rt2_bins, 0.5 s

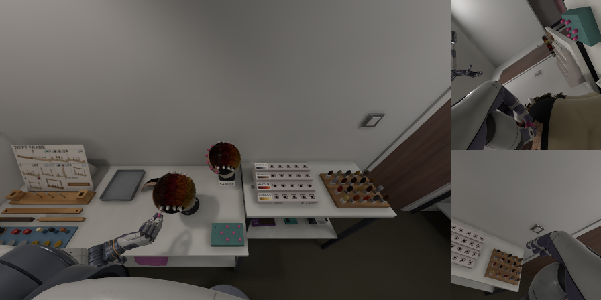R 457 -427 774, 0 0 -100, 100 0 0, 96, tips 15 -12 123, 21 106 124, 4 106 125, -13 107 122, -28 104 102. L 311 345 227, 99 -12 -1, 12 98 -13, 0, tips 14 -37 124, 16 -57 125, 6 -44 66, -10 -40 58, -21 -40 53. Base. Head 13 44. Camera 131 19 856, 70 17 -70, 23 -97 0

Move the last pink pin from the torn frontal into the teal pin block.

0 128 128 128 128 128 128 0 128 128 128 128 128 128 128 128 128 128 128 128 128 128 128 124 129 128 128 128 128 255 128 128 128 128 128 128 128 127 127 128 126 127 128 127 127 128 128 128 128 128
